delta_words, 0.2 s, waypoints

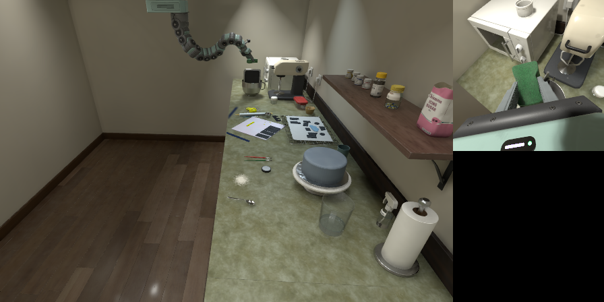R 242 472 2580, 53 73 43, 63 0 -78, 43. Base. Camera 1727, 0 50 87, 100 0 0

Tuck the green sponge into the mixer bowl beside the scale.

R right 1 near 1 tipaway 0 close 2 B527541500
